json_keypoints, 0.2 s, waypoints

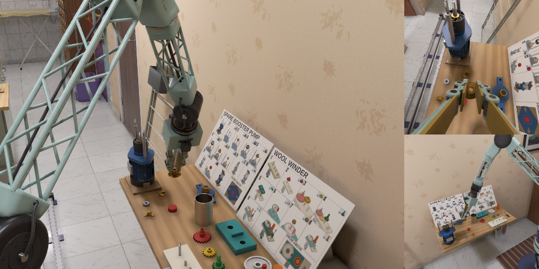R 849 -14 178, 37 31 -88, 65 -76 0, 20. Base. Camera -425 -557 913, 87 29 -40, 32 -95 0
{"arm": {"points": [805.5, -51.1, 283.6, 836.3, 1.6, 178.3, 862.4, -28.9, 178.4]}, "base": [0.0, 0.0, 0.000]}

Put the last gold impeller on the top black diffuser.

{"arm": {"points": [836.3, -45.9, 322.9, 866.2, 7.5, 218.4, 889.3, -15.4, 218.4]}, "base": [0.0, 0.3, 0.000]}
